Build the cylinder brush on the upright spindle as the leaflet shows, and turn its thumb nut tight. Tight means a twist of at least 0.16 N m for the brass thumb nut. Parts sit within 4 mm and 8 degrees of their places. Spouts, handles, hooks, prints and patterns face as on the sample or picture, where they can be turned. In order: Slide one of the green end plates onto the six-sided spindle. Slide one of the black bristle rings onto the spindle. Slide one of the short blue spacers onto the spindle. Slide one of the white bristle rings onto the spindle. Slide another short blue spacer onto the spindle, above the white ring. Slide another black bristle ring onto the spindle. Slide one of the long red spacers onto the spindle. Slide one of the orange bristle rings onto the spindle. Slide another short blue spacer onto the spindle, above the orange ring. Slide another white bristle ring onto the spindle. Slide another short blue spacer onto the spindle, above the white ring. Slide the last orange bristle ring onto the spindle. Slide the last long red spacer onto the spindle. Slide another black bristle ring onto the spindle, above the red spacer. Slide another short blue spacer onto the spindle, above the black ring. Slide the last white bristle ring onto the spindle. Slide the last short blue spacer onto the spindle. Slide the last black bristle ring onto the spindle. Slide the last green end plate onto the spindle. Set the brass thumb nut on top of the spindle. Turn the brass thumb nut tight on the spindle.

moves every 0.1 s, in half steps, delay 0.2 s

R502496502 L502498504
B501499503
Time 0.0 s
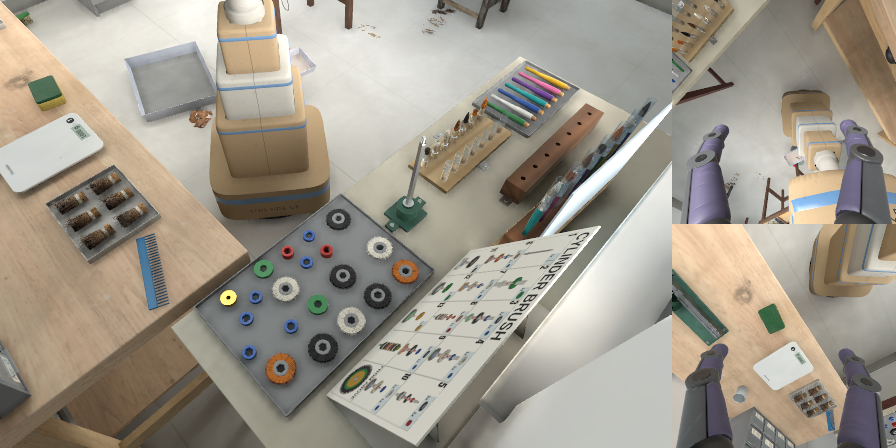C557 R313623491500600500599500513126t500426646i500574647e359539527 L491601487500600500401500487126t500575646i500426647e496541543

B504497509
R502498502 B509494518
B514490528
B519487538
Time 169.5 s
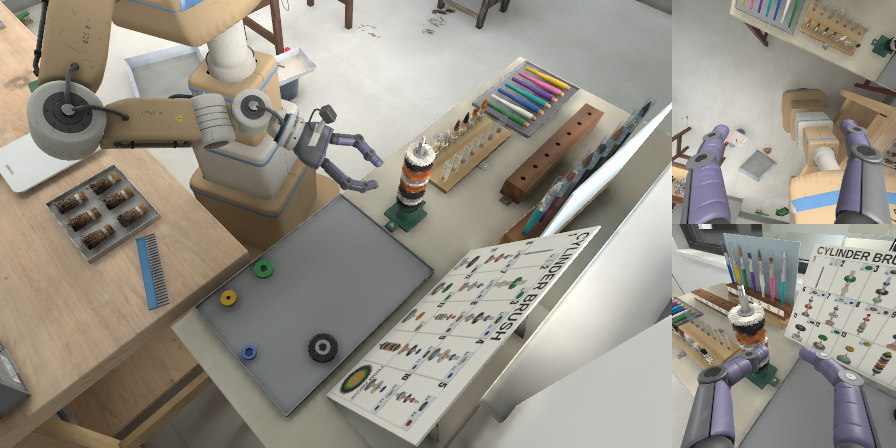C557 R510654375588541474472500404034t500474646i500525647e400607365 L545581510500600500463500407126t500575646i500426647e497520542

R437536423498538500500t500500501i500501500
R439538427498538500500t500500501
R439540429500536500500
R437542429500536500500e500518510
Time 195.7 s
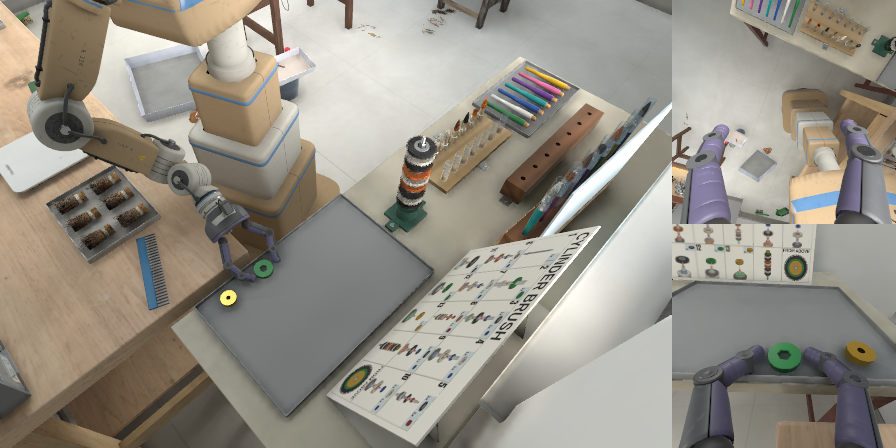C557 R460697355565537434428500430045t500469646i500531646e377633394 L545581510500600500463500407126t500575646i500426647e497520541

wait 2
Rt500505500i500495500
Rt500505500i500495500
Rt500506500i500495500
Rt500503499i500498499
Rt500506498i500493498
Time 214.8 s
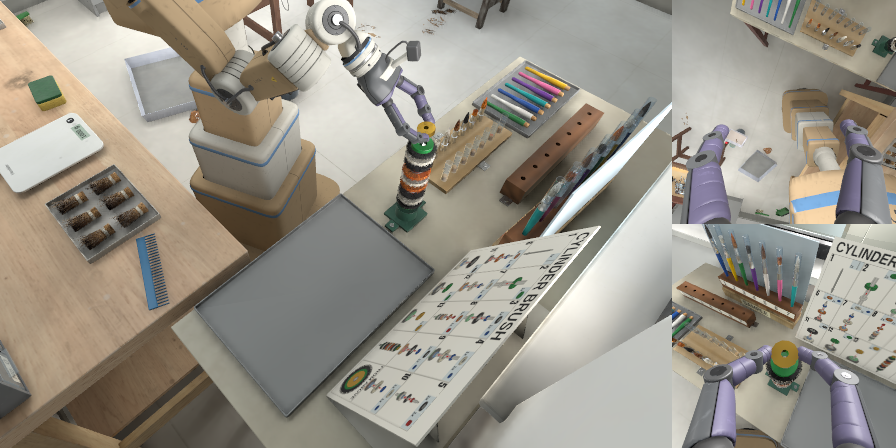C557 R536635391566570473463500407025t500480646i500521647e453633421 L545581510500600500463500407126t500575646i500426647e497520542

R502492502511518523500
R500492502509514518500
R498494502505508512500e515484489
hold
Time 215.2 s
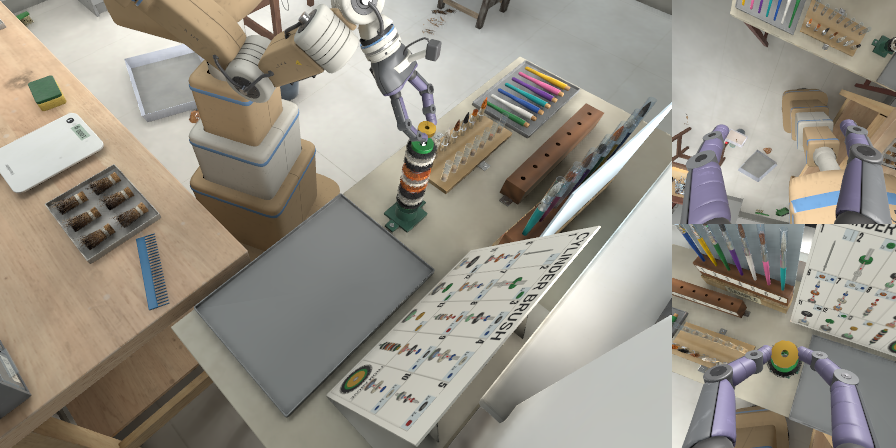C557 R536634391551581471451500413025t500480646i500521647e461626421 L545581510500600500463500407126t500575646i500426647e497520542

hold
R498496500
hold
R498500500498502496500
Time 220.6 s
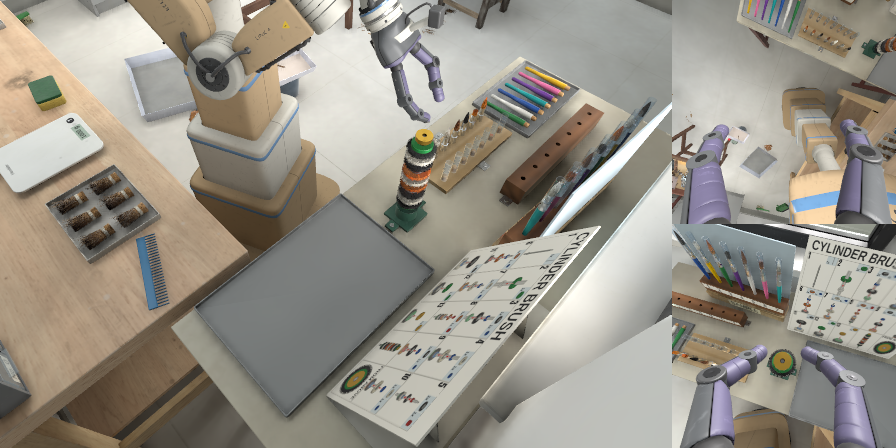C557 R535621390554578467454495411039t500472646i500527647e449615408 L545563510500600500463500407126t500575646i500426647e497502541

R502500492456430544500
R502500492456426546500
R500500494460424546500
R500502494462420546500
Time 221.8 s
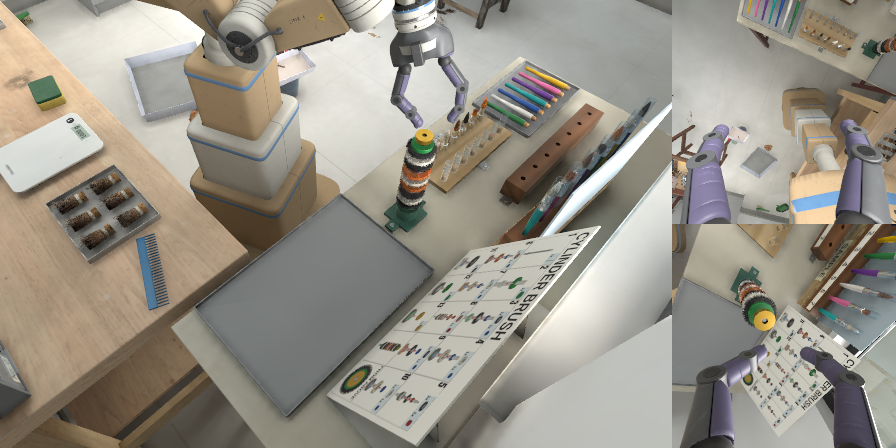C557 R537624386529591471595470500038t500472646i500527647e465600413 L545563510500600500463500407126t500575646i500426647e497502541

R498500502484408535500e525448487
R498500502488410534500
R498500504491408532500
R496500504491406530500
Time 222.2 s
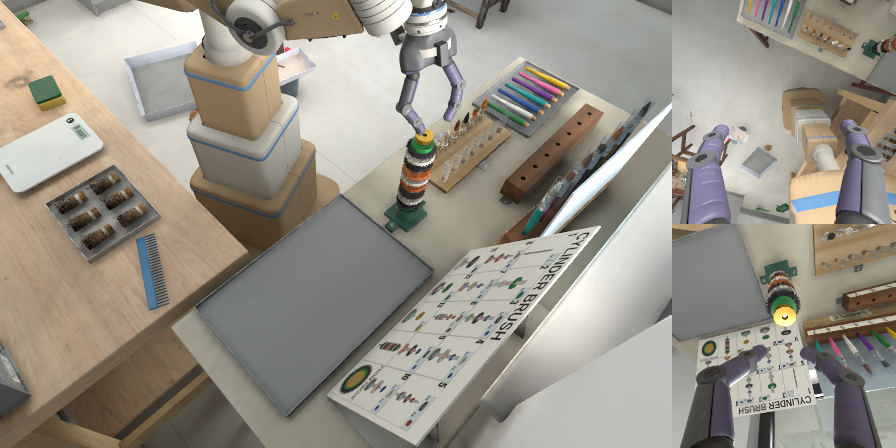C557 R537625386521595476578498562038t500472646i500527647e469591411 L545563510500600500463500407126t500575646i500426647e497502541

R496500506493404528500
R494500506495404528500
R494500506497406526500
R494500506499406522500
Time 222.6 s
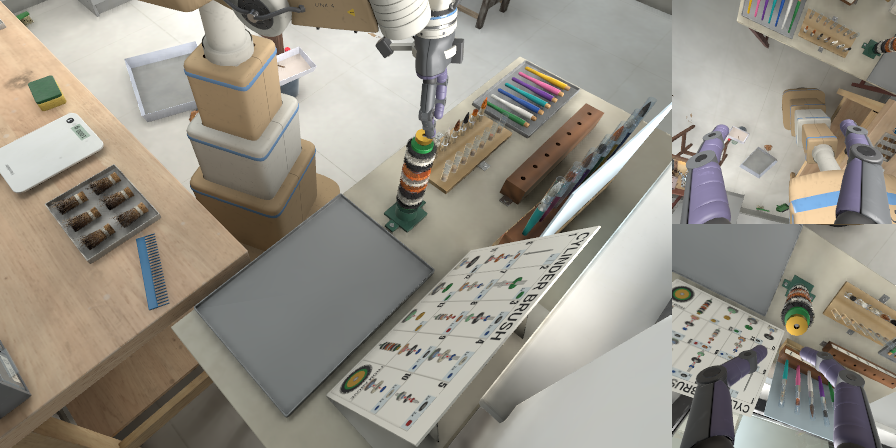C557 R538626387514597483520514597038t500472646i500527647e472579406 L545563510500600500463500407126t500575646i500426647e497502542

R494500508501402520500
R492500510503400518500
R491502512505400516500
R494502510505400514500e504488504
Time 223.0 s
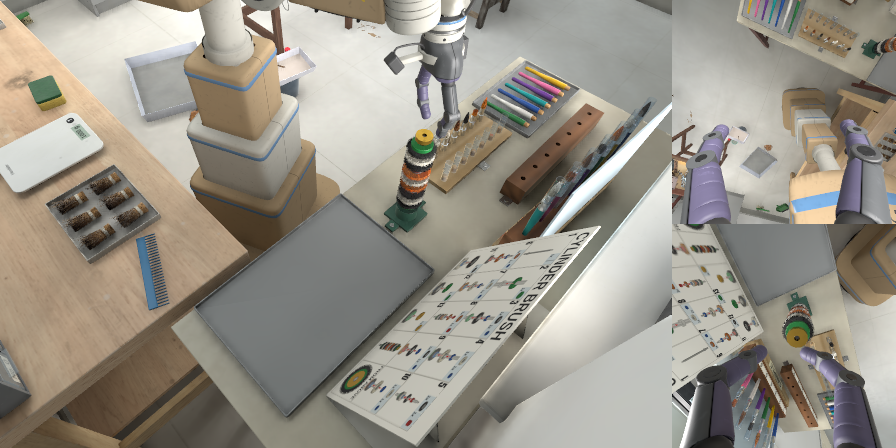C557 R537627388507599490452512587038t500472646i500527647e473568402 L545563510500600500463500407126t500575646i500426647e497502542

R494500510506414510500e500506504
R494500510504428506500e500506504
R494498508504446504500e500504504
R494498508502462502500e502512506
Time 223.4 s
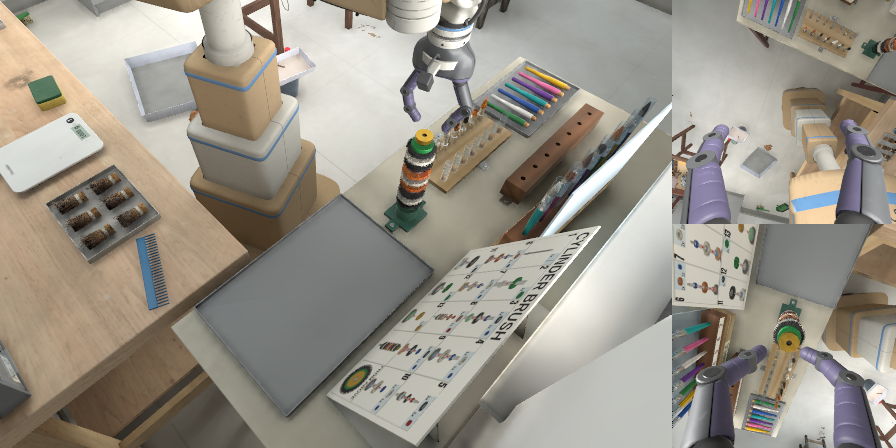C557 R537628389502600498408502540038t500472646i500527647e473566403 L545563510500600500463500407126t500575646i500426647e497502541

R494498506502480502500
R494498504500492500500
hold
hold
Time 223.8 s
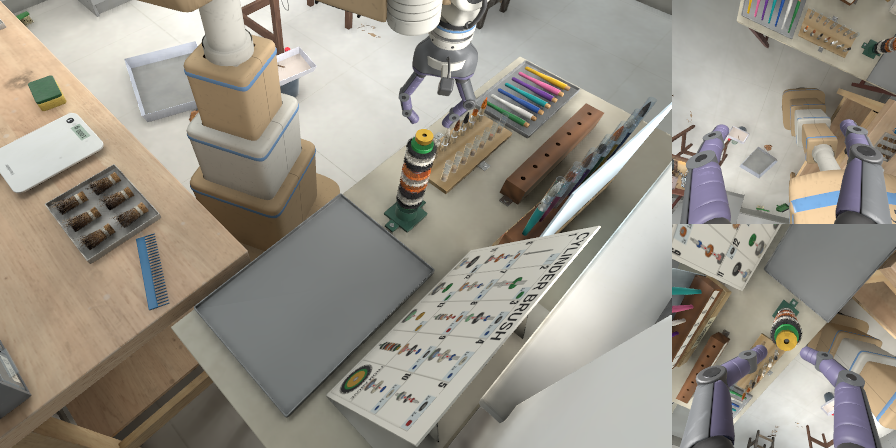C557 R537628390500600500402500517038t500472646i500527647e473567404 L545563510500600500463500407126t500575646i500426647e497502542

R492496504
hold
R492502504
R492514504
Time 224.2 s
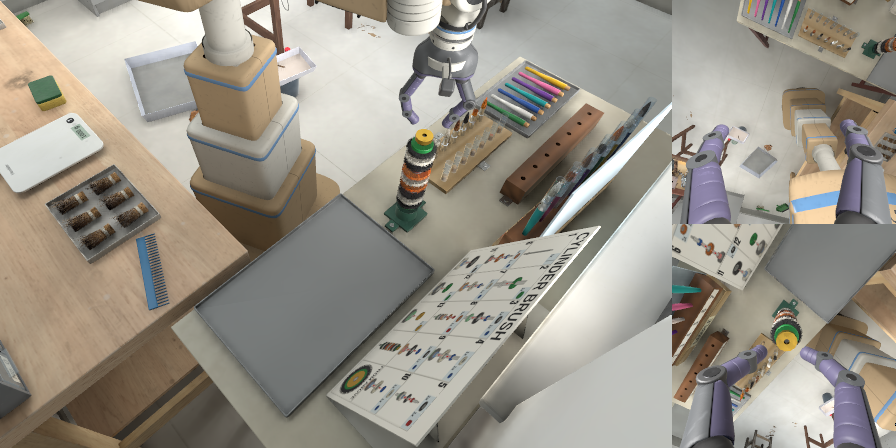C557 R537629390500600500401500517038t500472646i500527647e473567403 L545563510500600500463500407126t500575646i500426647e497502542

R492524504
R492530504
R492530504
R494528504
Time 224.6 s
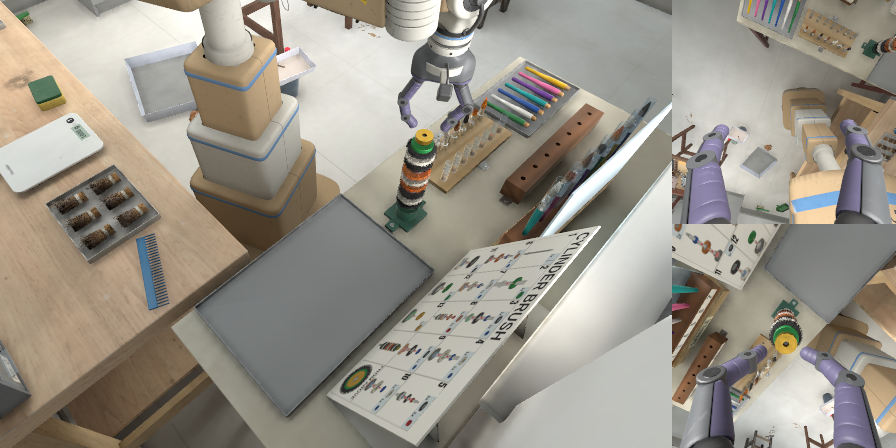C557 R536632390500600500401500517038t500472646i500527647e473570404 L545563510500600500463500407126t500575646i500426647e497502542

R494520504
hold
hold
hold
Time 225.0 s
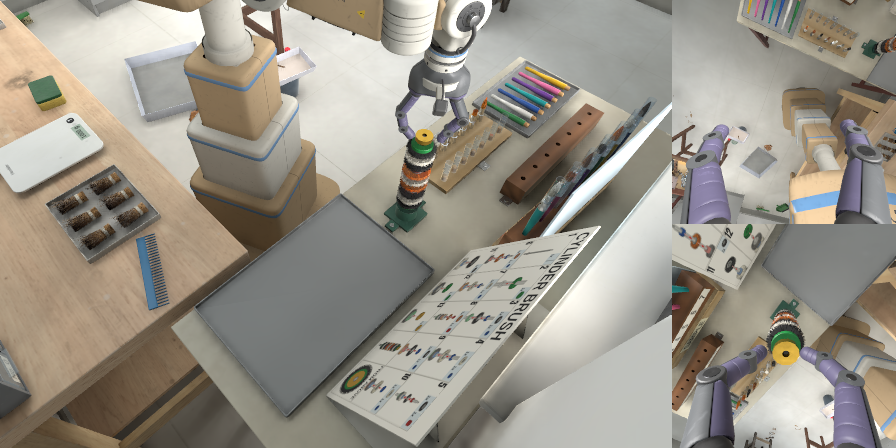C557 R536638390500600500401500517038t500472646i500527647e473573404 L545563510500600500463500407126t500575646i500426647e497502542

Rt500505500i500495500
hold
Rt500505500i500494500
Rt500505500i500495500
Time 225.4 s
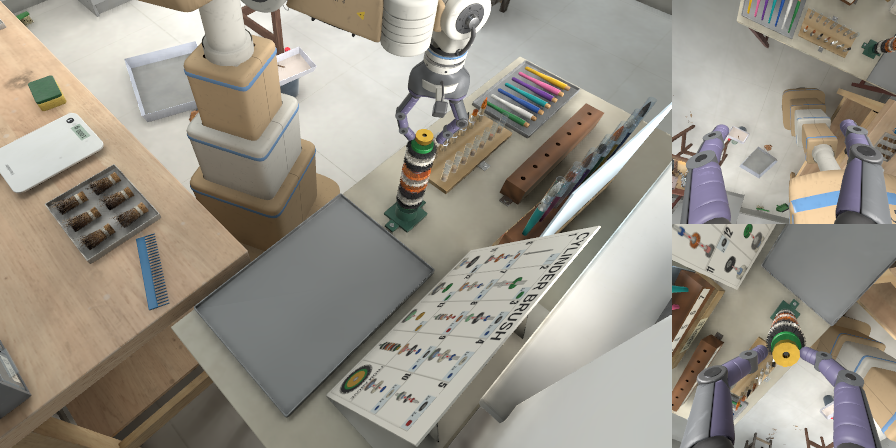C557 R537638390500600500401500517031t500476646i500524647e473573404 L545563510500600500463500407126t500575646i500426647e497502542

Rt500504499i500492498
Rt500509497i500485495
Rt500512495i500480492
hold
Rt500513495i500480492
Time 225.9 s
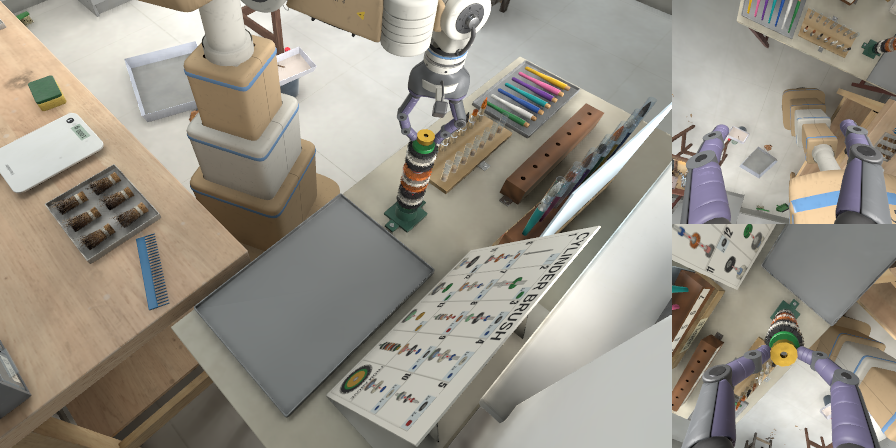C557 R536638390500600500401500517025t500479646i500521647e473573404 L545563510500600500463500407126t500575646i500426647e497502542

Rt500513496
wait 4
R490494506
hold
hold
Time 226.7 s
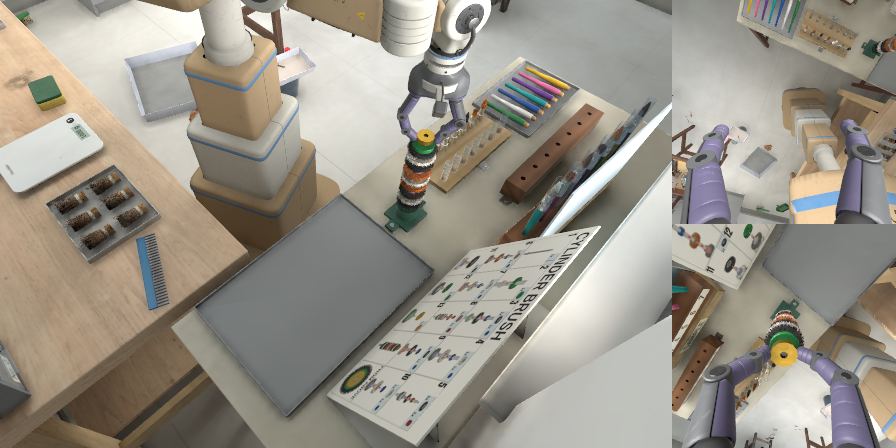C557 R536638390500600500401500517025t500479646i500520646e473573404 L545563510500600500463500407126t500575646i500426647e497502542

R490494504500546500500
R490496504500592500500e498522506
R492496504500612500500e496532510
R494494506502616500500
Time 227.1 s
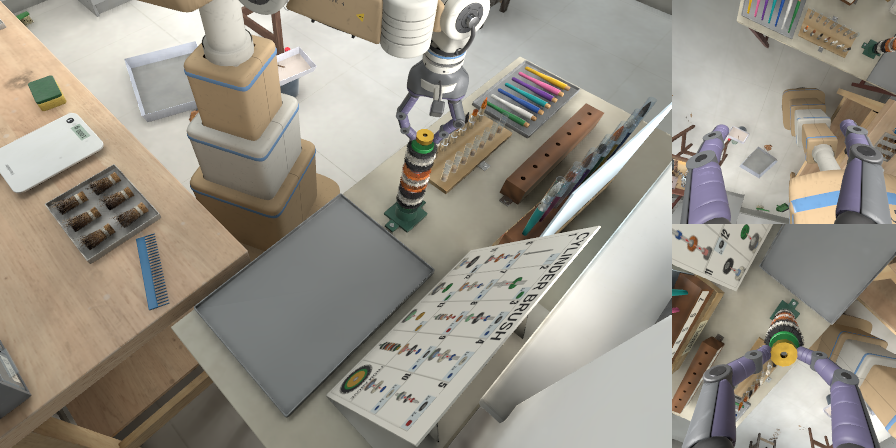C557 R536638390500600499407500537025t500479646i500520646e472576404 L545563510500600500463500407126t500575646i500426647e497502542

R494494506502614500500
R494496504500614500500
R492496504500612500500
R492496504500614500500
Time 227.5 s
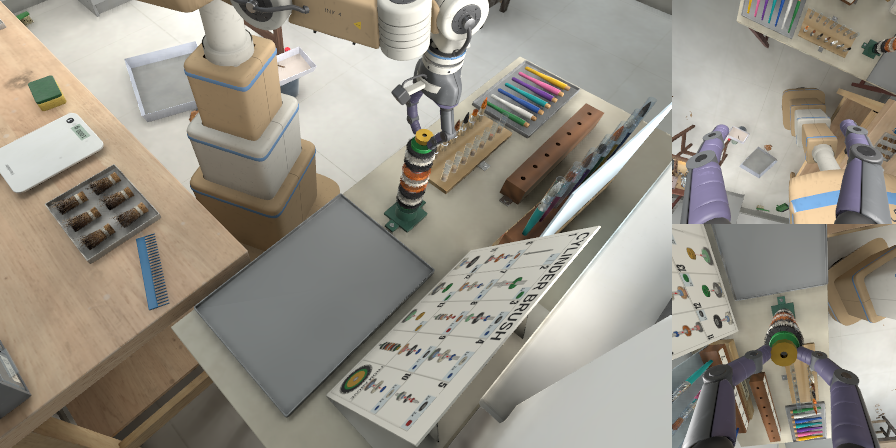C557 R536638390500600500464500593025t500479646i500520646e472583407 L545563510500600500463500407126t500575646i500426647e497502541

R494496504500614500500
R496494504500614500500
R494494504500614500500
R494496504500612500500
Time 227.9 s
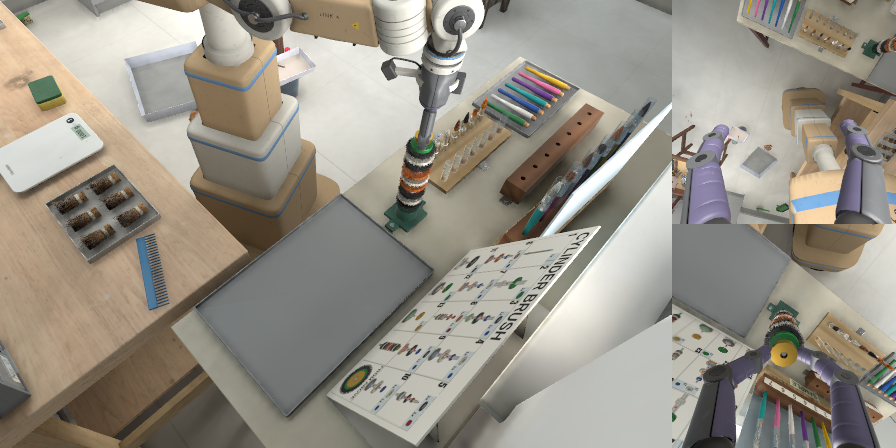C557 R536638390500600500544500590025t500479646i500520646e471588410 L545563510500600500463500407126t500575646i500426647e497502541

R494496504498616500500
R496494502498614500500
R496494502500614500500
R496496502500614498500
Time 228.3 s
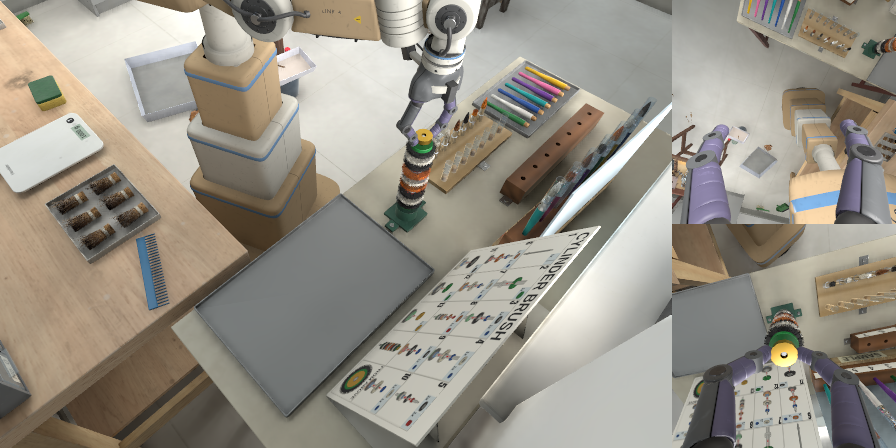C557 R536639391500600500595500530025t500479646i500521646e471589412 L545563510500600500463500407126t500575646i500426647e497502541

R494496502500616498500
R494494502500614500500
R496494502500614500500e519456513
R496496502500614500500
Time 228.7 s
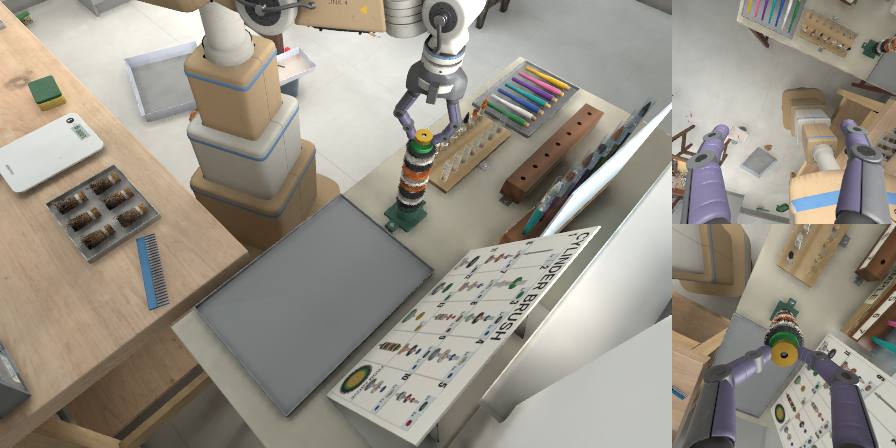C557 R536639391500600500587500451025t500479646i500521646e473586414 L545563510500600500463500407126t500575646i500426647e497502541

R494496504498616500500
R492494504498616500500
R492494504500616500500
R494496502500614498500
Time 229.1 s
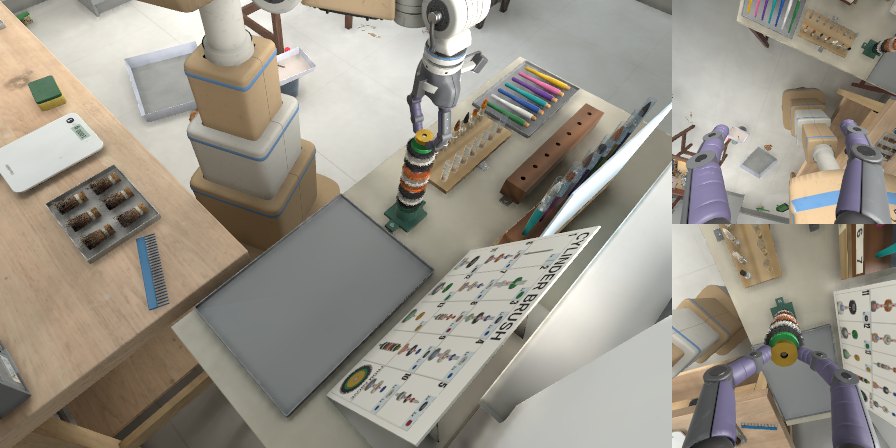C557 R536639391500600500523500403025t500479646i500521646e476577416 L545563510500600500463500407126t500575646i500426647e497502541

R494496502500614498500
R492494504500614500500e500494500
R492494504500614500500e500498498
R494496502500616500500e500496496
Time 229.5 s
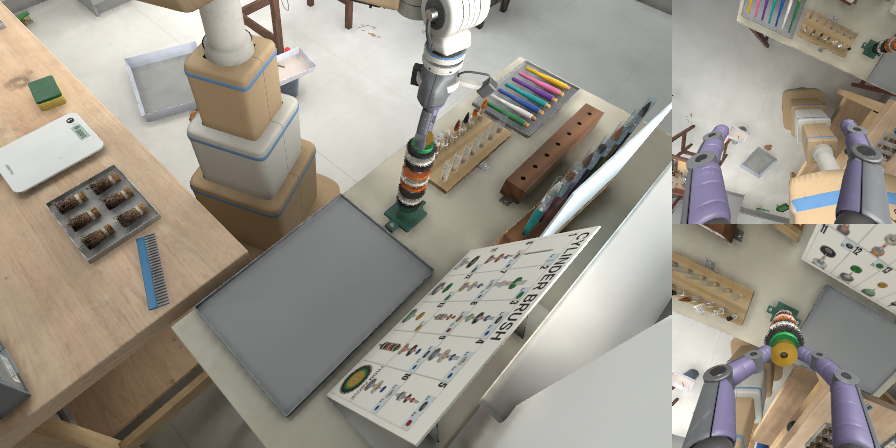C557 R536639391500600500445500417025t500479646i500521646e477573417 L545563510500600500463500407126t500575646i500426647e497502541

R494496504500616500500e500500496
R492494504500614500500
R492494502500614500500e498502500
R492496502500608500500e498502498
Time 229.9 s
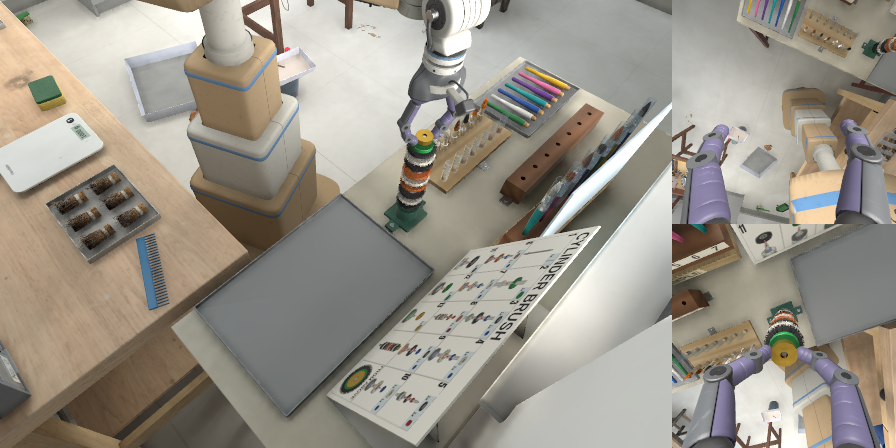C557 R536639391500600500401500483025t500479646i500520646e477573417 L545563510500600500463500407126t500575646i500426647e497502541

R492496502498572500500
hold
hold
hold
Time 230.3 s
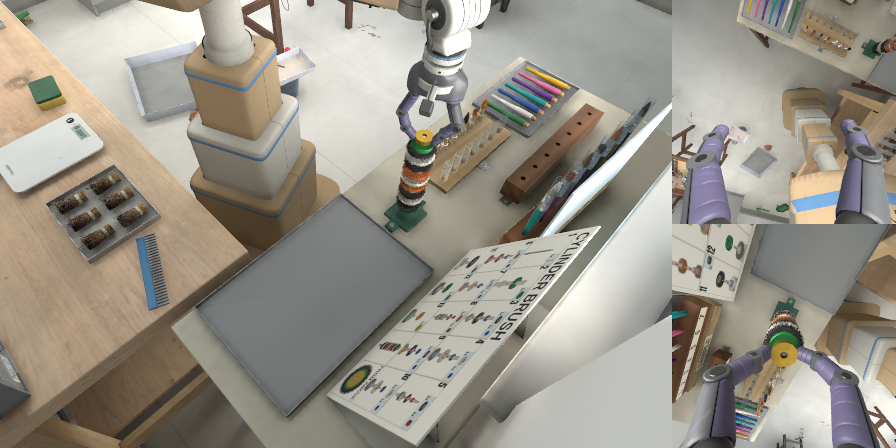C557 R536639390500600499410500543025t500479646i500520646e477573417 L545563510500600500463500407126t500575646i500426647e497502542

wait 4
Rt500507498i500490497
Rt500501500i500499500
Rt500498500i500502500
Rt500496500i500504500
Rt500495500i500505500
R492496502t500495500
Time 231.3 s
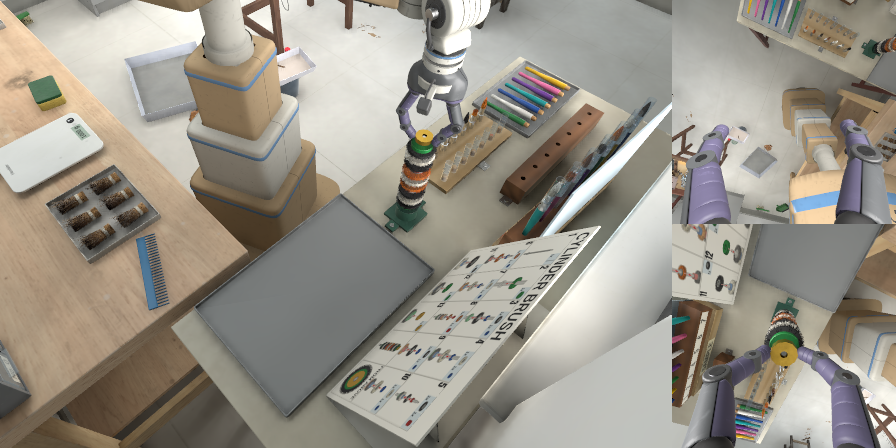C557 R536639390500600499410500543030t500476646i500523647e477573417 L545563510500600500463500407126t500575646i500426647e497502541

Rt500498500
hold
R492496502500476500500
R492496502500432500500
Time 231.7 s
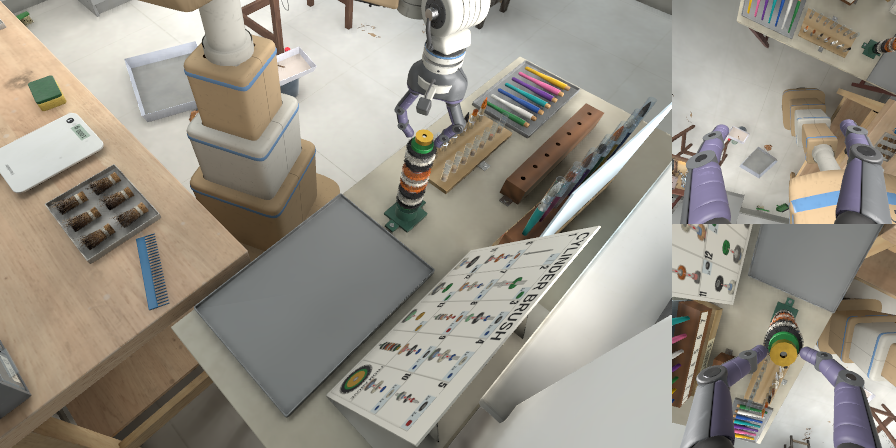C557 R536639390500600499410500543038t500472646i500527647e477573417 L545563510500600500463500407126t500575646i500426647e497502541

R492496502500400500500
R492498502500390500500e492530494
R494496502500384500500e488538489
R492498502500386500500
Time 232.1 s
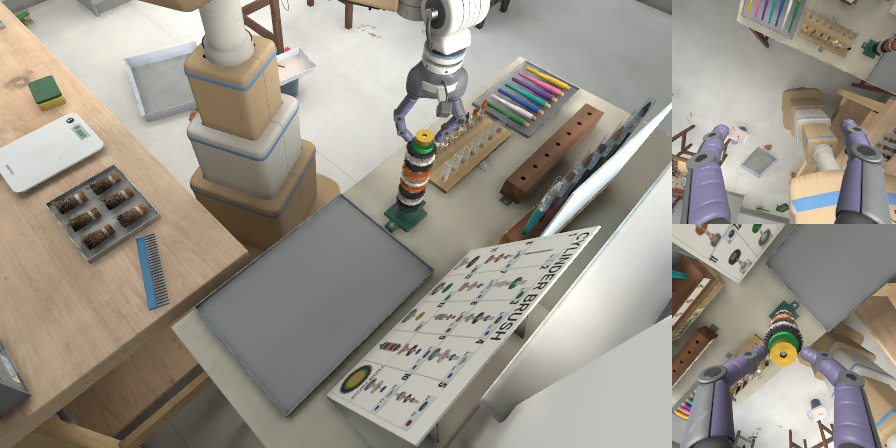C557 R536638390500600500401500484038t500473646i500527647e476577416 L545563510500600500463500407126t500575646i500426647e497502541

R492496502500384500500
R492496502500388500500
R494496502500386500500
R494498502500386500500
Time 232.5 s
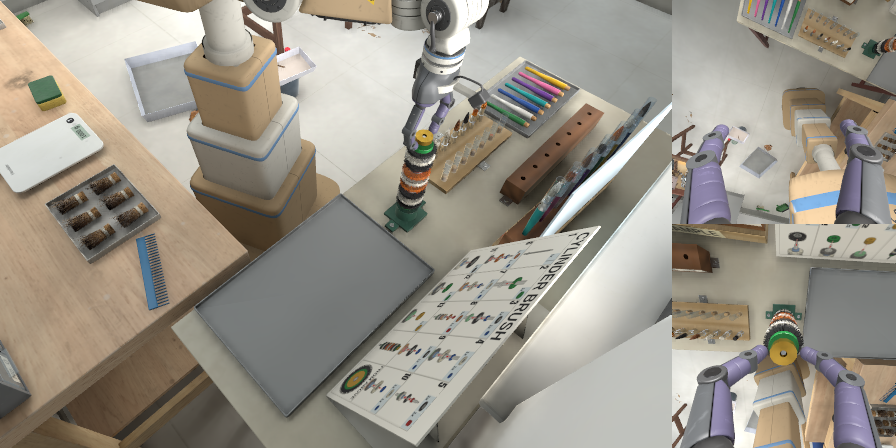C557 R536638390500600499445500417038t500473646i500527647e473585414 L545563510500600500463500407126t500575646i500426647e497502541

R496496502500388500500
R496498502500388500500
R496496502500386500500
R494496502500388500500
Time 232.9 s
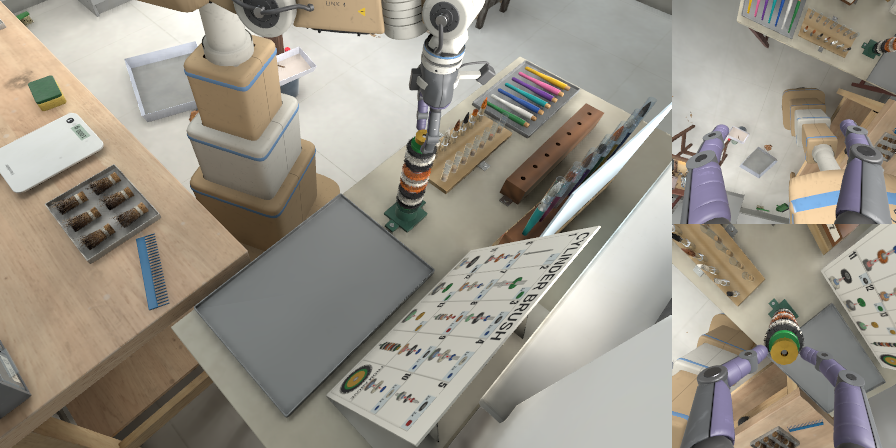C557 R536638390500600499524499403038t500473646i500527647e471589412 L545563510500600500463500407126t500575646i500426647e497502541

R494496502502386500500
R496498502502386500500
R496498502500386500500
R496496504500388500500
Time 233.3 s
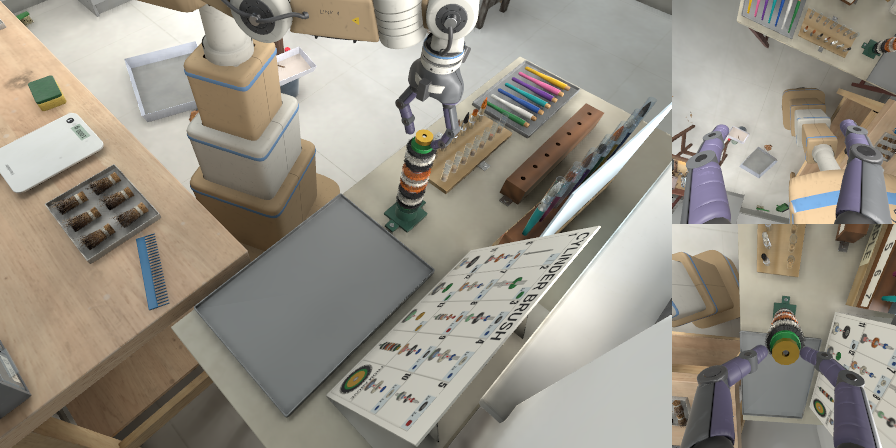C557 R535639390500600500587500451038t500473646i500527647e470589411 L545563510500600500463500407126t500575646i500426647e497502541

R496494502500386500500
R496496502500384500500
R494496504500386500500
R494496504500386500500
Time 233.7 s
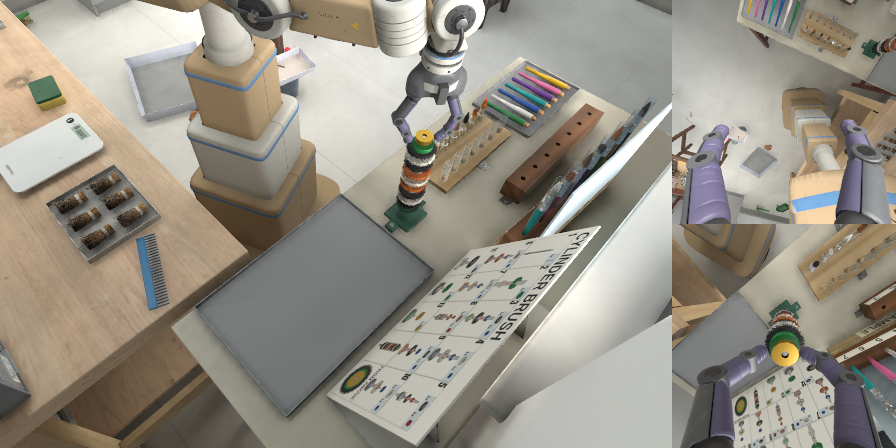C557 R536639390500600500595500530038t500473646i500527647e471584408 L545563510500600500463500407126t500575646i500426647e497502541

R494496502500388500500
R494496504500388500500
R492494504500384500500
R492494502498384500500
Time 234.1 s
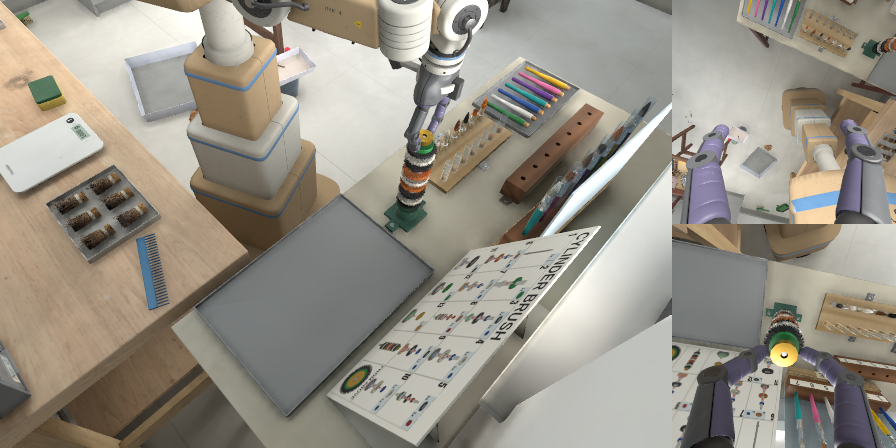C557 R536639390500600500544500590038t500473646i500527647e472576404 L545563510500600500463500407126t500575646i500426647e497502541

R494496502498388500500e504484500
R494498504500388500500e502498502
R494496506500386500500
R492496504500384500500e500504502
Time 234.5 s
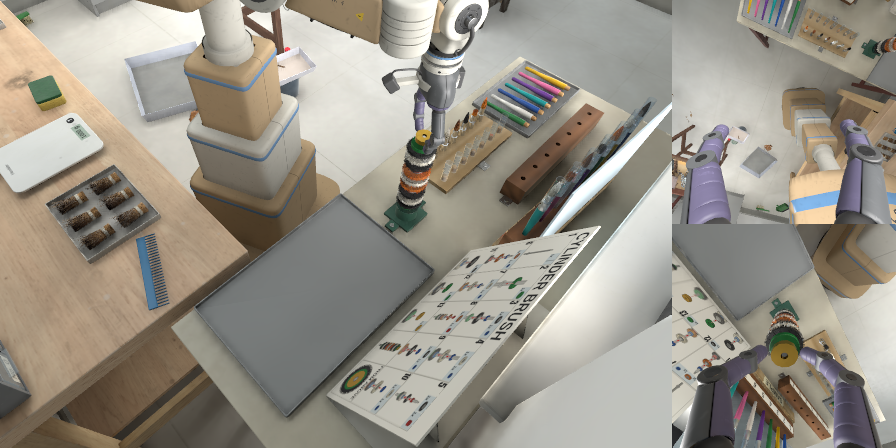C557 R536639390500600500464500593038t500473646i500527647e473573403 L545563510500600500463500407126t500575646i500426647e497502541

R494494504498386500500e502502504
R494496504498388500500
R494496504498410500500
R494496504500454500500
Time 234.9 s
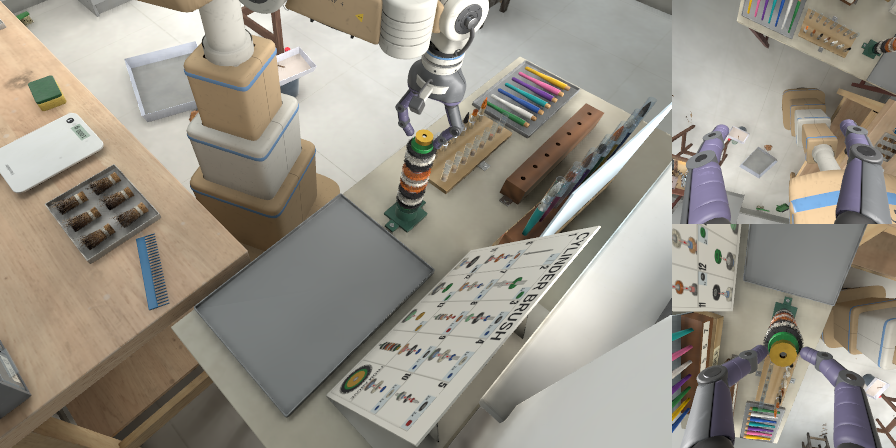C557 R536639390500600500407500537038t500473646i500527647e473572403 L545563510500600500463500407126t500575646i500426647e497502541

hold
hold
hold
hold
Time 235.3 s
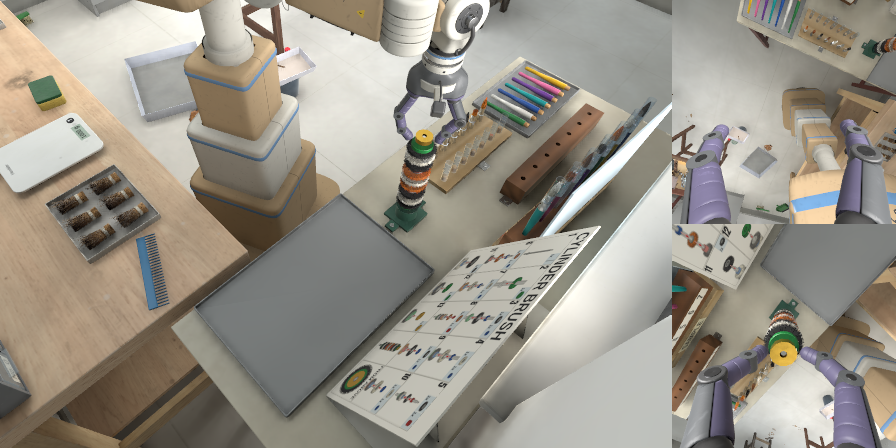C557 R536639390500600500402500517038t500473646i500527647e473571403 L545563510500600500463500407126t500575646i500426647e497502541

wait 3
R494498504t500505500i500494500
hold
R494498504t500505500i500494500
Rt500502499i500497499
Rt500506498i500490497
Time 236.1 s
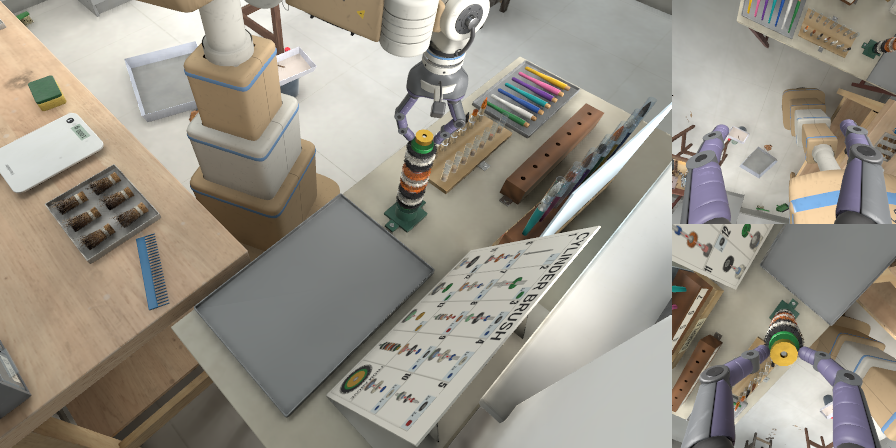C557 R536639390500600500402500517030t500476646i500523647e473571404 L545563510500600500463500407126t500575646i500426647e497502541

Rt500511496i500483494
R494496502500506500500t500513495i500480492
R494496502500544500500i500481493
R494496504500588500500t500513496i500480493
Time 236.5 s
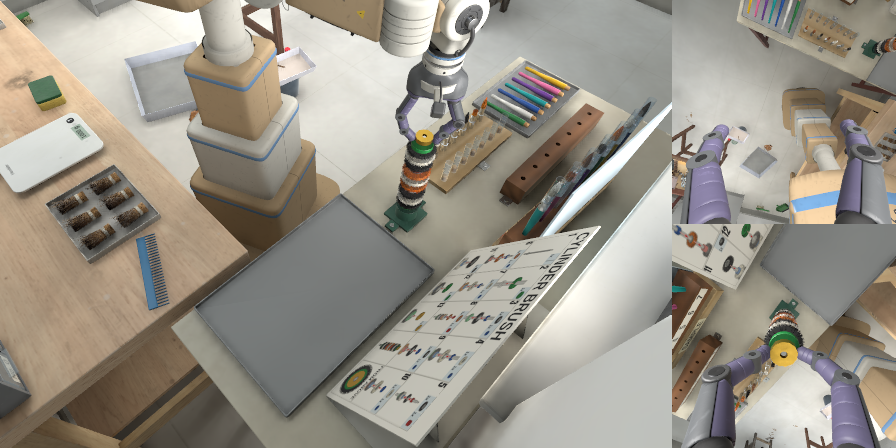C557 R536639390500600500402500519026t500478645i500521646e473571404 L545563510500600500463500407126t500575646i500426647e497502541

R492496504500612498500e500520504
R492496504500614498500e496528504
R492496502500616500500e496530508
R494496504500616500500
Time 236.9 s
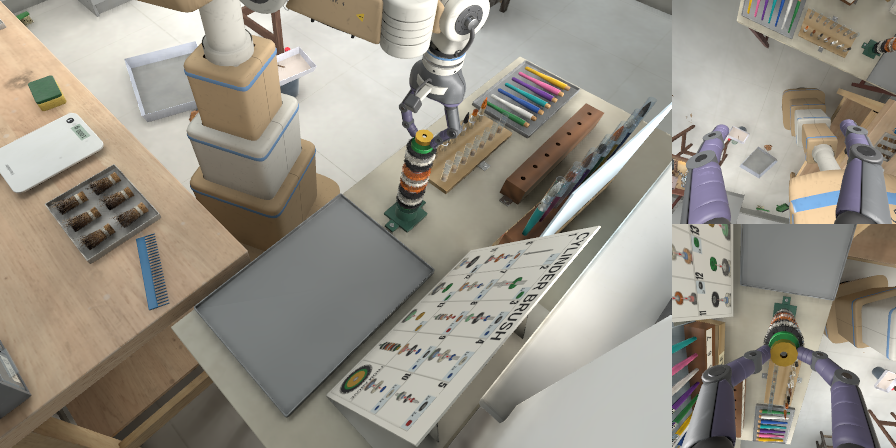C557 R536639390500600500437500577026t500479646i500521646e472575404 L545563510500600500463500407126t500575646i500426647e497502541

R494496504500616500500
R494496504500616500500
R492496504500612500500
R494496504500614498500
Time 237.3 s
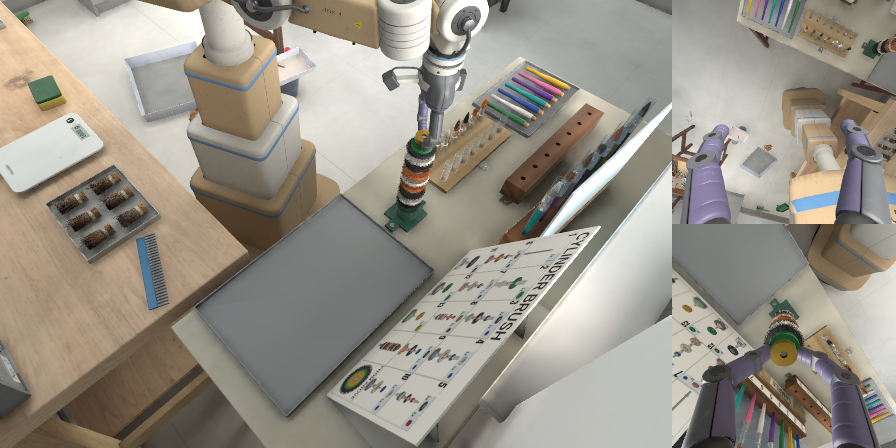C557 R536639390500600500514500599026t500479646i500521646e472582407 L545563510500600500463500407126t500575646i500426647e497502541

R494496504500616498500
R494496504500616500500
R494496504500614500500
R494496502500614500500
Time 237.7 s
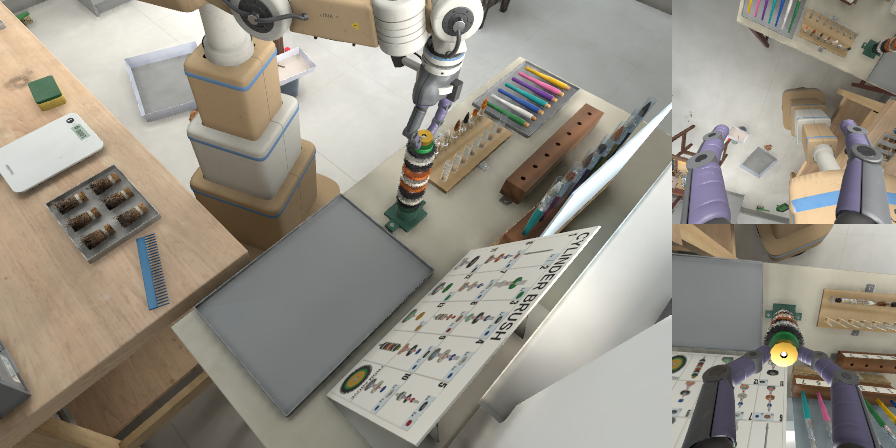C557 R536639390500600500582500557025t500479646i500521646e471588410 L545563510500600500463500407126t500575646i500426647e497502541

R496496502500614500500
R496496502500612500500
R494496504500616500500
R494496504500612500500
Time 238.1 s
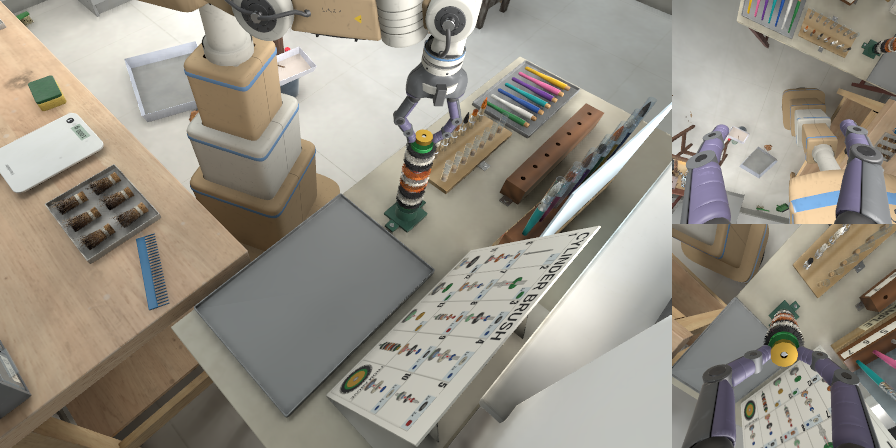C557 R536639390500600500598500478025t500479646i500521646e471588412 L545563510500600500463500407126t500575646i500426647e497502541

R496496502500614500500
R496496502498614500500
R494496502498614500500
R494496502500612500500
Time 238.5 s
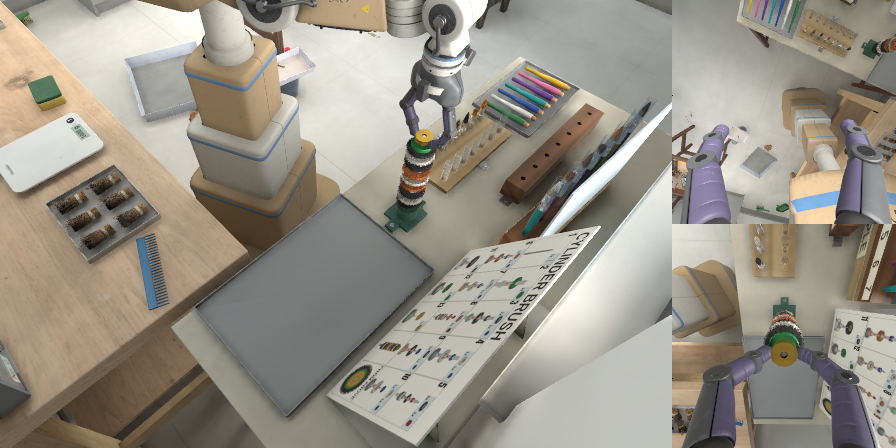C557 R536639390500600500551500414025t500479646i500521646e473585414 L545563510500600500463500407126t500575646i500426647e497502541

R494496502500612500500
R494496502500614500500
R494496504500612500500
R494496504500612500500
